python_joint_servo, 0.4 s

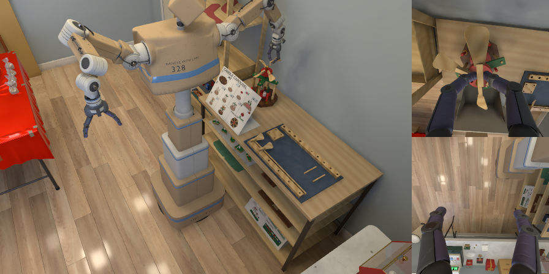R joints -7 132 1 103 -71 38 23, 287 -520 525, 0 0 -100, 0 100 0, 126, tips 0 -74 146, 0 74 147. L joints 19 118 -107 85 -5 30 -92, -42 724 315, -1 3 -100, 99 16 -1, 6, tips 0 11 146, 0 -11 146. Torso joints 746. Base. Camera 1283 -609 1417, -59 36 -72, 50 86 2
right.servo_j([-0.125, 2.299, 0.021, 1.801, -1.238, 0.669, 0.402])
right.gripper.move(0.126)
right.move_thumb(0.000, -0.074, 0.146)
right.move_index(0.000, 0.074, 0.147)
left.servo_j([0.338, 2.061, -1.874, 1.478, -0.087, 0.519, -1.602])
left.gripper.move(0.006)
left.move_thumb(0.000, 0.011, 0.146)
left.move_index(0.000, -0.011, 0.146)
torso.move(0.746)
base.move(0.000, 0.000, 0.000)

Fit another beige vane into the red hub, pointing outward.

right.servo_j([-0.124, 2.299, 0.021, 1.803, -1.238, 0.668, 0.403])
left.servo_j([0.385, 1.988, -1.951, 1.411, -0.047, 0.500, -1.586])
left.gripper.move(0.000)
left.move_thumb(0.000, -0.005, 0.138)
left.move_index(0.000, 0.011, 0.135)
